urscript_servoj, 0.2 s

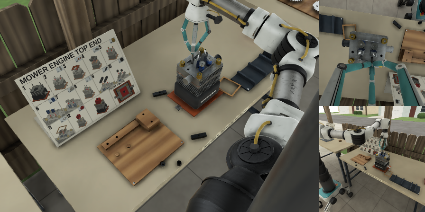R joints 67 81 -56 86 86 -100 -57, 472 -655 254, 0 1 -100, 49 87 1, 3, tips 0 -8 199, 8 5 199, -5 3 200. Torso joints 401. Base. Camera 8 103 1024, 40 -48 -79, -77 -64 0
servoj([1.1676, 1.4094, -0.9752, 1.5075, 1.4977, -1.7420, -0.9889])
rq_move(251)
set_thumb([0.000, -0.008, 0.199])
set_index([0.008, 0.005, 0.199])
set_middle([-0.005, 0.003, 0.200])
set_torso([0.401])
set_base([0.000, 0.000, 0.0000])

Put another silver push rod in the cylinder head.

servoj([1.1286, 1.4155, -0.9904, 1.5134, 1.4990, -1.6891, -0.9878])
rq_move(255)
set_thumb([0.000, -0.002, 0.197])
set_index([0.000, 0.000, 0.196])
set_middle([0.002, -0.001, 0.197])
set_base([0.000, 0.000, 0.0001])
